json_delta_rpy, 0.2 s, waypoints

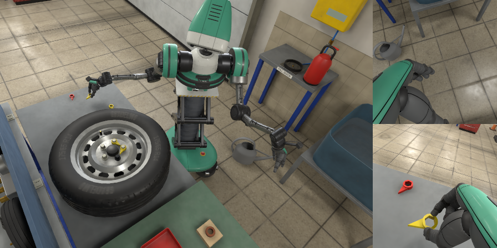R -2 -702 64, 20 -36 -91, -87 -49 0, 12, tips 15 25 124, 15 61 125, 6 44 67, -10 40 59, -21 40 54. L 618 372 132, 55 -10 -83, 55 -70 46, 96, tips 15 12 123, 21 -106 124, 4 -106 125, -13 -107 122, -28 -104 102. Base. Camera 1251 -294 1185, -66 14 -74, 8 99 11

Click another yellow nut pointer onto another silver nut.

{"right": {"position": {"x": 24.2, "y": -1.8, "z": 36.7}, "rotation": {"roll": 0.0, "pitch": 0.0, "yaw": 9.5}, "grip": 0.00, "thumb": {"thumb_x": 1.2, "thumb_y": 18.9, "thumb_z": -5.7}, "index": {"index_x": 3.2, "index_y": -18.1, "index_z": -6.9}, "middle": {"middle_x": 0.0, "middle_y": 0.0, "middle_z": -3.0}, "ring": {"ring_x": 0.0, "ring_y": 1.0, "ring_z": -2.1}, "little": {"little_x": 0.0, "little_y": 1.0, "little_z": -2.0}}, "left": {"position": {"x": 0.0, "y": 0.1, "z": -0.5}}, "base": {"forward": -0.1, "left": 0.0, "turn_left": 0.0}}
